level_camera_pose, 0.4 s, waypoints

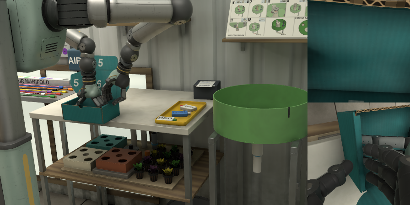R -210 459 1678, -41 89 21, -79 -46 40, 15, tips 0 -17 144, 23 16 146, 0 16 146, -23 16 146. L -311 538 1735, -1 100 0, -89 -1 45, 126, tips 0 92 133, 23 -90 139, 0 -89 139, -23 -90 139. Base. Camera 1371, -2 28 96, 100 6 0
R447615669459589521421454540015t500500500i500500500m500500500r500500500 L422635684499600500411499545126t500500500i500500500m500500500r500500500 B500500500

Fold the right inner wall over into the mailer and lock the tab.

R448613670489599506412487545016t500499500 L422635684499600501411498545126t500501500i500505504m500505503r500503502
